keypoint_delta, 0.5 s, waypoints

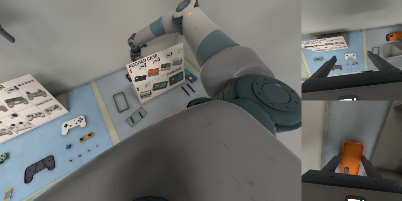R -101 665 627, 0 100 0, 58 -1 -82, 80. L -575 228 334, 0 100 0, 85 0 52, 128. Base. Head -32 63. Camera 696, 0 89 45, 100 0 0

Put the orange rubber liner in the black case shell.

R487505488501498497495500506 L500500500 B500500500
